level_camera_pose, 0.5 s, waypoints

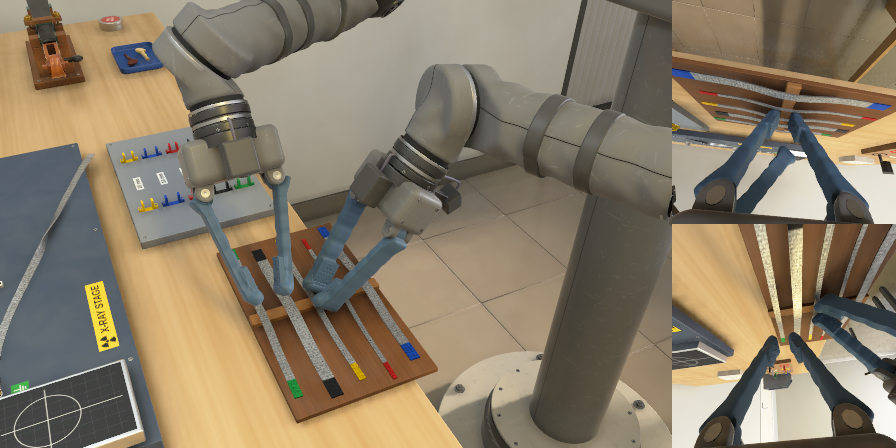R -73 455 504, 26 81 -53, 90 0 43, 16. L -14 496 545, -56 79 -25, 41 0 -91, 15. Camera 520, 0 59 80, 100 0 0
R482614376526581447590500543016 L496624386444579475541500409015

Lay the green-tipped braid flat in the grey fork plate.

R483616373525581447590500543016 L496624386444579475541500409005
